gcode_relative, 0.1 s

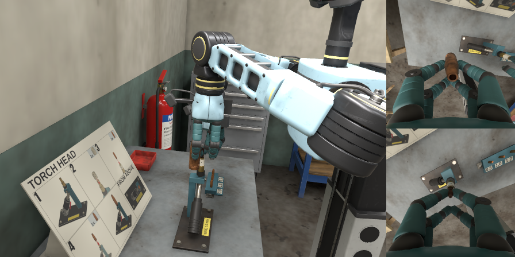R 377 38 235, 0 0 -100, -53 -84 0, 3, tips 18 -10 130, 19 10 131, -19 6 128, -19 -4 128. L 401 237 325, 1 0 -100, 0 -100 0, 16, tips 19 17 130, 19 -15 130, -19 -5 130, -19 5 130. Base. Camera 435 858 602, -1 -94 -34, -100 -1 7

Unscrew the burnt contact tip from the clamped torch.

T1 G91 G1 X0.2 Y0.2 Z0.5 A0.0 B0.1 C-0.2 S0.0
T1 M100 (thumb) 0.0 -7.0 3.0
T1 M100 (index) 0.0 12.0 6.5
T1 M100 (middle) 0.0 9.0 5.0
T1 M100 (ring) 0.0 -9.1 5.0
T2 G91 G1 X0.0 Y0.0 Z0.0 A0.0 B0.0 C0.0 S1.0
